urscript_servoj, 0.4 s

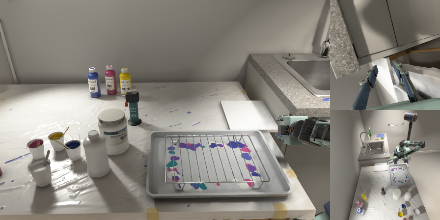R joints -48 72 -64 143 30 2 -21, 282 -303 48, -7 -86 -51, 1 51 -86, 52. Torso joints 259. Camera 739 607 652, -1 -87 -49, -100 2 -1
servoj([-0.8456, 1.2612, -1.1152, 2.4922, 0.5246, 0.0325, -0.3701])
rq_move(159)
set_torso([0.259])

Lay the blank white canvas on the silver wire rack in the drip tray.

servoj([-0.8687, 1.3712, -1.0659, 2.4818, 0.5766, 0.0218, -0.3112])
rq_move(164)
